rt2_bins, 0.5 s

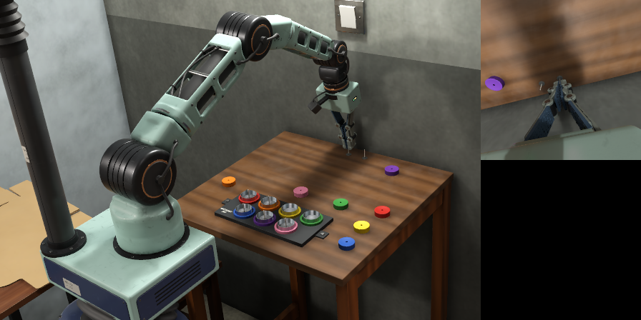R 741 12 39, 24 0 -97, -1 100 0, 2. Base. Camera -661 -924 882, 64 61 -46, 65 -76 -11

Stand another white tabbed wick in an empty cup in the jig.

0 127 128 142 128 128 128 255 128 128 128
